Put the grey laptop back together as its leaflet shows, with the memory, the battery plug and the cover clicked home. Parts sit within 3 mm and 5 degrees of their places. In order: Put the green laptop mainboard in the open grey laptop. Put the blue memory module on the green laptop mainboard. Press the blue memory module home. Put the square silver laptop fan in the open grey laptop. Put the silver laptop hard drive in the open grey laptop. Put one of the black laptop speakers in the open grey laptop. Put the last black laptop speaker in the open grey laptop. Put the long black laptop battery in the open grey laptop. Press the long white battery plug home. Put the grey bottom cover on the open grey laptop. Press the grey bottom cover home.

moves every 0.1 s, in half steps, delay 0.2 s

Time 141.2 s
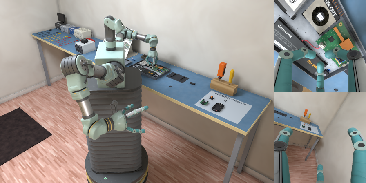C533 R506675470586508550550504413142t500418647i571541647m429541647e438607465 L537729722500600500577500563025t500521633i518490633m482490632e469659735

L502502511501470499500
L500500508501478499500
hold
L499498501
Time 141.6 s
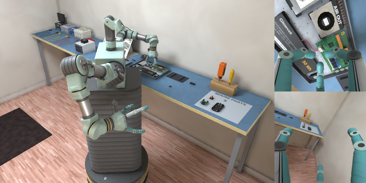C533 R506675470586508550550504413142t500418647i571541647m429541647e438607465 L538730725500600500562500578026t500521633i518489633m482490632e470659735

hold
hold
L497504497507500499500
L497510494516500499500
L498522491526500498500
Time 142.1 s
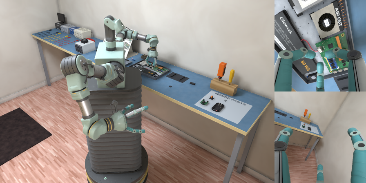C533 R506675470586508550550504413142t500418647i571541647m429541647e438607465 L538730725500600501560499580026t500521633i518489633m482490632e470659735

L498530491528500498500
L499536496523502498500
L499534499516502499500
L499524501
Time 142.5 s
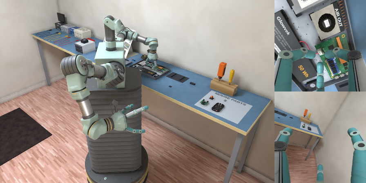C533 R506675470586508550550504413142t500418647i571541647m429541647e438607465 L538735724501599515559487579026t500521633i518489633m482490632e472659735

L499514501504500499500
L499506501
hold
hold
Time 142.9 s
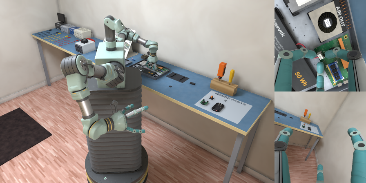C533 R506675470586508550550504413142t500418647i571541647m429541647e438607465 L538739725501598520560483578026t500521633i518489633m482490632e474660735

Lt500495500i496502500m503502501
Li496503500m504502501
Lt500495500i496503500m504502500
Lt500496500i496503500m505503500
Lt500496500i495503500m505503500
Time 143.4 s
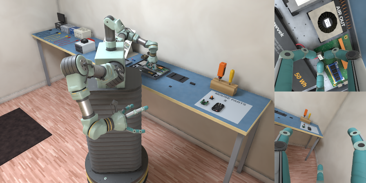C533 R506675469586508550550504413142t500418647i571541647m429541647e438607465 L538740725501598520560483578021t500517633i516491633m483491633e474660735

Lt500496500i495502500m505503500
Lt500496500i495502500m501500500
Lt500497498i495503497m506503496
Lt500490492i486508487m515509487
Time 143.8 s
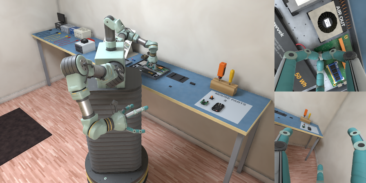C533 R505675469586508550550504413142t500418647i571541647m429541647e438607465 L538739725501598520560483578011t500513633i511494633m488493634e474660735

Lt500484486i478513478m522513478
Lt500486489i481511482m520511482
L497496500t500487490
L497492500
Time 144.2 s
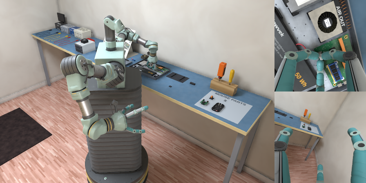C533 R506675469586508550550504413142t500418647i571541647m429541647e438607465 L538739725501598520560483578010t500512633i511493633m488493634e474660735

L499488501
L499484501
L499484501
L499484499
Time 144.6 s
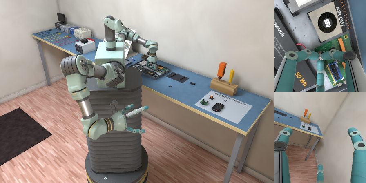C533 R506675470586508550550504413142t500418647i571541647m429541647e438607465 L538739725501598520560483578010t500512633i511493633m488493634e474660735

hold
hold
hold
L499502501480510505500
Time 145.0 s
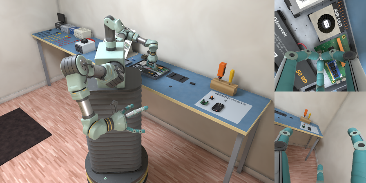C533 R505675470586508550550504413142t500418647i571541647m429541647e438607465 L538737725502598520560483578010t500512633i511493633m488493634e473659735

L500504500464518508500
L501504501466518507500
L500500500
L500498500494502500500
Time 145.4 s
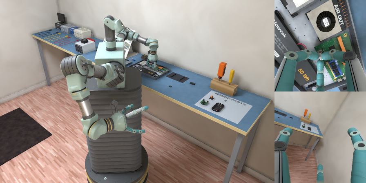C533 R505675469586508550550504413142t500418647i571541647m429541647e438607465 L538737724499600508565495576010t500512633i511493633m488493634e473659735

hold
hold
L497502500501502501500
L496508501
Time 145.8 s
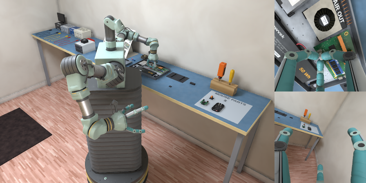C533 R506675470586508550550504413142t500418647i571541647m429541647e438607465 L538737724499600503567499574010t500512633i511493633m488493634e472659735

L497512500503502503500
L497510500t500490493i485509487m516508488
Lt500497498i495504496m506503496
Lt500501500i501500500m499500500
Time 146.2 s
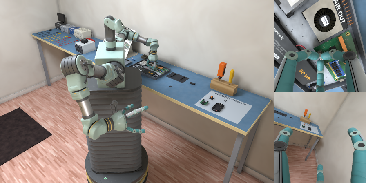C533 R506675470586508550550504413142t500418647i571541647m429541647e438607465 L538739725498600504568499574010t500512633i511493633m488493634e473660735

L499502499t500502500i502499500m498499500
Lt500504500i503498500m497498500
Lt500505500i504497500m496497500
L497498500t500504500i505497500m498498500
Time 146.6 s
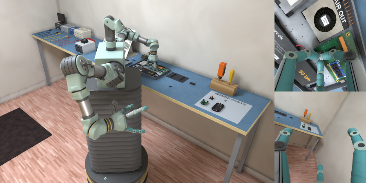C533 R505675469586508550550504413142t500418647i571541647m429541647e438607465 L538740724497600504568499574012t500513633i511493633m487493634e474660735

Li503499500m499499499
hold
L497492500
L500484500
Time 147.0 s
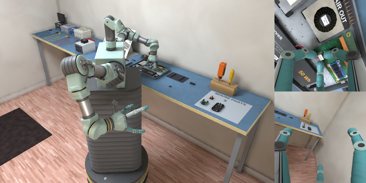C533 R506675470586508550550504413142t500418647i571541647m429541647e438607465 L538740724497600504568499574021t500518633i516490633m484491633e474660735

L499476501499500499500i500500499
L499470501497500497500t500495500i496503499m504502500
L499470501494500497500i495503500m504503500
L499472501494500497500t500495500m504503500
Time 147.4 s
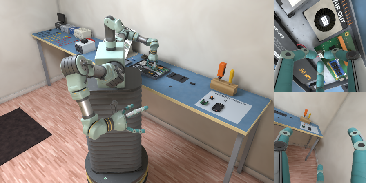C533 R506675470586508550550504413142t500418647i571541647m429541647e438607465 L538737724498600504568499574021t500518633i516491633m484491633e473659735

L500480503494500497500t500496500i495502500m505503500
L500486500t500496500i495503500m505502500
L500490500t500496500i495503500m505502500
Lt500495500i495503500m505503500
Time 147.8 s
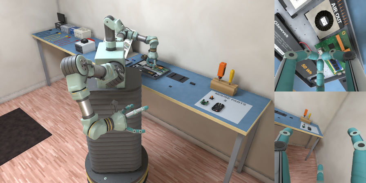C533 R505675470586508550550504413142t500418647i571541647m429541647e438607465 L538733725500600500568500574008t500511633i510494633m489494633e471659735

Lt500495500i495503500m505503500
Lt500498498i496502497m503502497
Lt500497497i495503496m505503496
Lt500496497i495503496
L497504500m505503497
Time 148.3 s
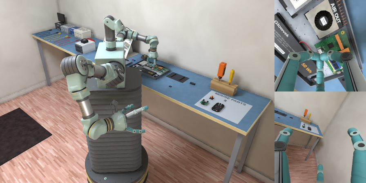C533 R506675470586508550550504413142t500418647i571541647m429541647e438607465 L538733725500600500568500574000t500508633i506496634m493496634e470659735

L499510499
L499522499
L500528500
L500534500499500499500
L499534499
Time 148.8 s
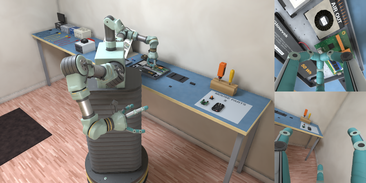C533 R505675470586508550550504413142t500418647i571541647m429541647e438607465 L538734725500600500568500574000t500507633i507497634m493496633e471659735

L496532498
L496534501t500497499
L496536501t500498499i495501498
L496538501m504502499
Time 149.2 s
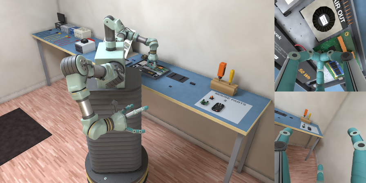C533 R505675469586508550550504413142t500418647i571541647m429541647e438607465 L538739724501600500568500574000t500507632i507497633m494497633e472660735

L497538503t500494497i490504495m509505495
L497536503t500486491i479510484m519510484
L497528503t500478483i471515471m527515471
L497518503t500477482i470515469m528516469
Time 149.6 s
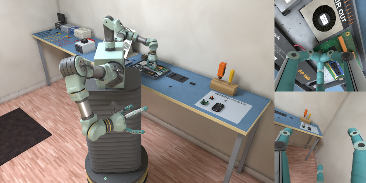C533 R505675469586507550550504413142t500418647i571541647m429541647e438607465 L538740724502600500567499574000t500507630i508498630m494497631e472660735

L497496503m527516470
L496476501
L496454501i471516468m527517468
L497438500t500479480i471516466
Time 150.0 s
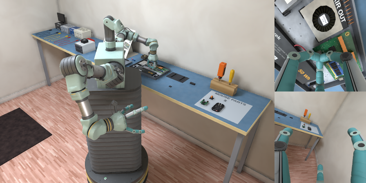C533 R505675469586508550550504413142t500418647i571541647m429541647e438607465 L538739724500600500568500574000t500505631i506497632m496496632e472660735

L496442498
L496458498
L497476500
hold
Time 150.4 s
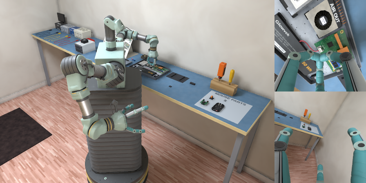C533 R505675470586508550550504413142t500418647i571541647m429541647e438607465 L538730725500600500568500574000t500505632i506497632m496496632e470659735

Lt500480481i472515468m525515469
Lt500484485i476512475m522513475
Lt500488488i480510480m518510481
L496498501501500499500t500490490i482508484m515508484
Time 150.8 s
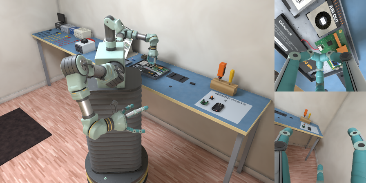C533 R506675470586508550550504413142t500418647i571541647m429541647e438607465 L538729725500600500568500574000t500505632i506497632m496496632e469659735

L484496509507500496500t500498494i490503490m508503490
L466492523515500489500t500512500i505494498m493494498
Re500500500 L436486545528500483500t500521502i517488501m482488501e402512497
L408484565539500478500t500520504i517488503m482488503
L386484580546500477500t500512502m487493503
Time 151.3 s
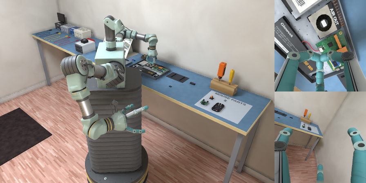C533 R506675470586508550550504413142t500418647i571541647m429541647e438607465 L536728726502600503568496574000t500508629i507497630m494496630e466659735

L374488588550498481500t500503500i505497501
L371490593546498488500m498500500e353504455
L372492595538496498500t500499500i500501500m500501500e371504450
L374494596525496507500t500499500
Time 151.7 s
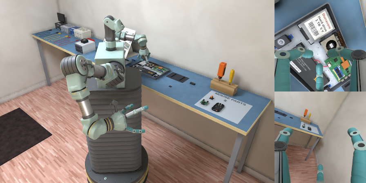C533 R505675470586508550550504413142t500418647i571541647m429541647e437607465 L519726740516595528565469569039t500528633i523485633m478485633e441661732

L374496599514496512500t500499500
L372500600499496517500t500499500m501501500
L374500602484496518500i499501500e449482471
L375502600469498517500t500499500m501501500e474480486
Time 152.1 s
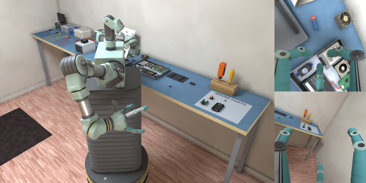C533 R505675469586508550550504413142t500418647i571541647m429541647e438607465 L497725757514588545564457564037t500527633i523486633m477486633e420661724

Re500502503 L379504599457498515500t500499500e501484501
L392504590454500512500m500501500
L407506579454500506500
L422508569460500504500
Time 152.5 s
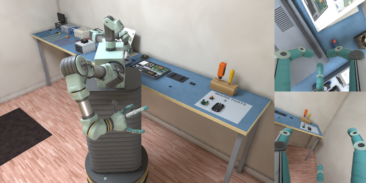C533 R505675469586508550550504413142t500418647i571541647m429541647e438607465 L474726775504595531567474570035t500526633i522487633m478487632e414658720

L435506554467500503500
L454504539477500502500
L475500520487500501500
L490498507
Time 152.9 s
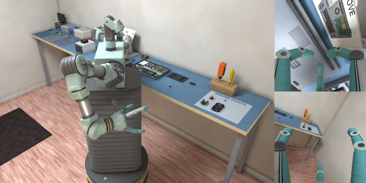C533 R505675470586508550550504413142t500418647i571541647m429541647e438607465 L460728787501600506567495574035t500525633i522487633m478487632e423655725

hold
L499498499
hold
L500502500
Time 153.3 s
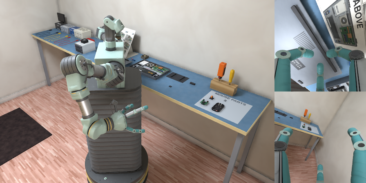C533 R505675470586508550550504413142t500418647i571541647m429541647e438607465 L456728789500600500567500574035t500525633i522487633m478487632e427655727

L500510497
L499524496
L497540494
Re500500500 L497550494e500530500
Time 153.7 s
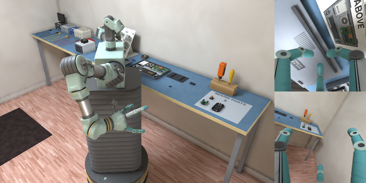C533 R505675470586508550550504413142t500418647i571541647m429541647e438607465 L456729789500600500567500574035t500525633i522487633m478487632e427656727

L499548496e501530499
L499540496e501528501
L499524499
L500516497
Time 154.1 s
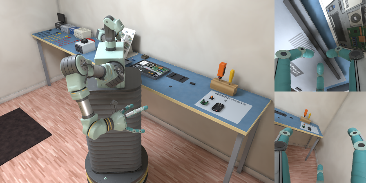C533 R505675470586508550550504413142t500418647i571541647m429541647e438607465 L456737789500600500567500574035t500525633i522487633m478487632e427660727

hold
hold
hold
Lt500496500i496502500m504502500
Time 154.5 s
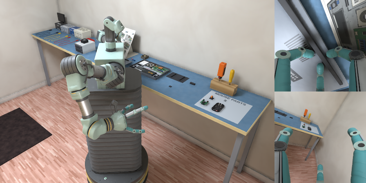C533 R505675469586508550550504413142t500418647i571541647m429541647e437607466 L456740788500600500567500574034t500525633i522487632m478488632e427662727

hold
Lt500496500i496502500
Lt500497500i496502500m504502500
Li497502501m504502501
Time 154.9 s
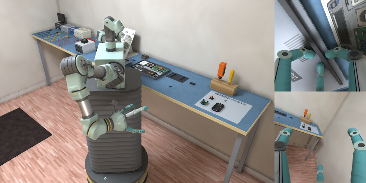C533 R505675469586508550550504413142t500418647i571541647m429541647e437608466 L456740788500600500567500574028t500522632i519489632m481489632e427662727

Lt500497501i497502501
Lt500497501i497502501m504502501
Lt500496500i496502500m504502500
Lt500501500i496503500m504503500
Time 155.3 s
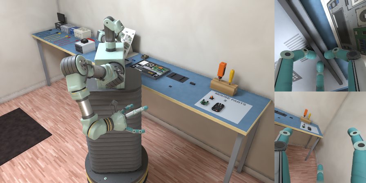C533 R505675469586508550550504413142t500418647i571541647m429541647e437608466 L456740788500600500567500574021t500519633i516491632m485491632e427662727

Li496503500m504503500
Li496503500m499500500
Li496502500
Li495502500
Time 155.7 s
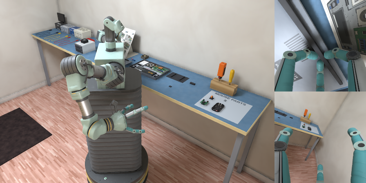C533 R505675469586508550550504413142t500418647i571541647m429541647e437608466 L456740788500600500567500574016t500519633i512493633m488493633e427662727

Li496503500
Li496503500
Li496503500
Li496503500
L503502500500500500500i495503500
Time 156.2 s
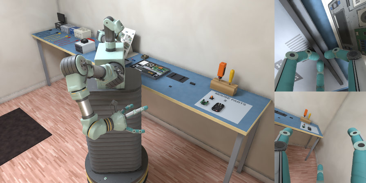C533 R505675469586508550550504413142t500418647i571541647m429541647e438608466 L455740788500600500567500574015t500520633i509494633m486492632e427662727

hold
Lt500496498i496503497m503502498
Lt500485491i483510484m517510486
Lt500476482i474516468m527515472
L504498499t500473478i473519462m527516468
L504492499
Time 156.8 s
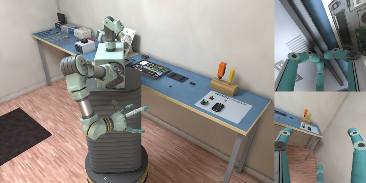C533 R505675470586508550550504413142t500418647i571541647m429541647e437608466 L455740789500600500567500574008t500518631i504494631m491494630e427662727

L503480497499500501500i473520463m527517467
L501462499496498504500t500474478
L501444499493500507500i473520462
L501428499490500509500i474520461m526518465
